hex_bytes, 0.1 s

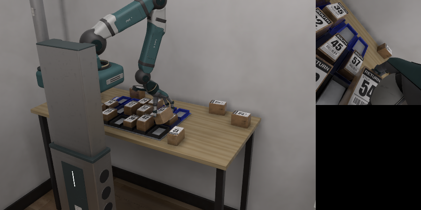R 5 731 1555, 11 97 -22, 71 8 70, 96, tips 15 -12 123, 21 100 126, 4 101 125. Base. Camera 851, -1 40 91, 100 3 0

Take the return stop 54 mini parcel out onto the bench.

7878E68007ED8B694923D800800800800800800800800800800800800
